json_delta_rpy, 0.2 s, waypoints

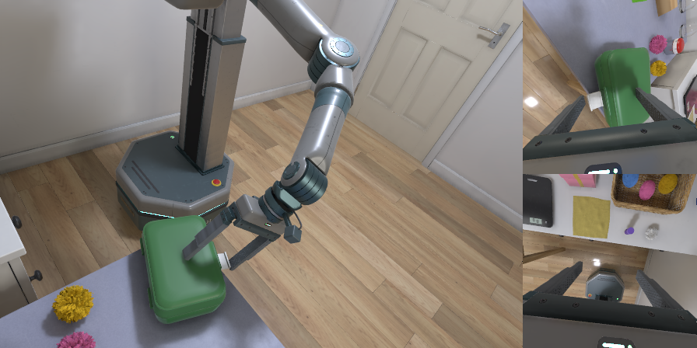R 685 28 399, 0 0 -100, 0 -100 0, 128. L 446 781 48, 55 -22 -81, 75 -30 59, 121. Camera 746 1062 666, -61 -45 -65, -72 66 22

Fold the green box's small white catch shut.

{"right": {"position": {"x": -0.4, "y": 0.3, "z": 0.1}, "rotation": {"roll": 0.0, "pitch": -0.1, "yaw": 0.0}}, "left": {"position": {"x": -3.3, "y": -3.6, "z": -17.6}, "rotation": {"roll": -0.1, "pitch": 1.4, "yaw": 0.4}, "grip": 0.85}}
